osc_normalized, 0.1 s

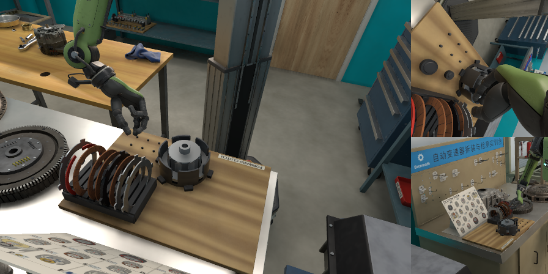R 82 -564 159, 79 -21 -57, -6 91 -41, 11, tips 15 32 124, 24 58 125, 6 59 125, -10 40 66. Base. Camera 606 -745 617, -58 48 -66, 59 81 7

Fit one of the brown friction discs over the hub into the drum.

[0.014, -0.042, 0.018, 0.098, 0.078, -0.110, 0.92, -0.003, 0.013, 0.000, 0.000, 0.000, 0.000, 0.000, 0.000, 0.000, 0.000, 0.000, 0.000, 0.000, 0.000, 0.000]
